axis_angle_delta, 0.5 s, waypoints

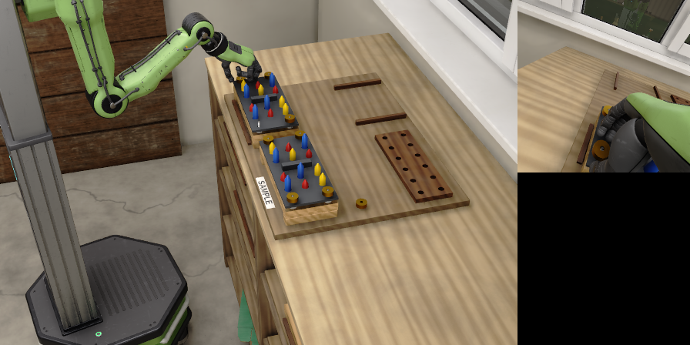R 468 -148 92, 8 23 -97, 94 -33 0, 36, tips 14 22 124, 24 72 125, 7 72 125, -10 40 63. Base. Camera -204 -1736 1060, 33 73 -60, 90 -43 -4

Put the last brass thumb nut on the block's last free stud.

position: 0.0 0.0 2.7; rotation: -0.58 0.20 0.79 8.0; gripper: 3.5; thumb: 0.0 -0.1 0.0; index: 0.0 0.1 0.0; middle: 0.0 0.0 0.0; ring: 0.0 0.0 0.3
base: 0.0 0.0 0.0
